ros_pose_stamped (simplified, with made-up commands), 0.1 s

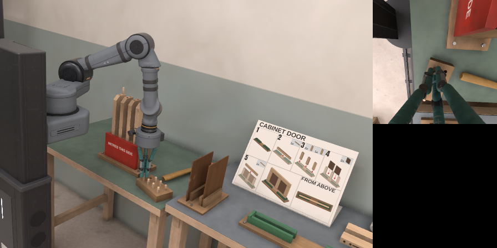R 336 -203 779, 0 1 -100, 69 73 0, 8. Base. Camera -655 -1073 1503, 77 54 -34, 60 -79 12
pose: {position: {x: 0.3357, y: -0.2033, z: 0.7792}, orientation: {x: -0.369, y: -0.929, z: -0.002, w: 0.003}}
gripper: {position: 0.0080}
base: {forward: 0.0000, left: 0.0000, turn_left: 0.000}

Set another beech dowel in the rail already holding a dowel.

pose: {position: {x: 0.3393, y: -0.1997, z: 0.8052}, orientation: {x: -0.369, y: -0.929, z: -0.001, w: 0.004}}
gripper: {position: 0.0002}
base: {forward: 0.0000, left: 0.0001, turn_left: 0.000}
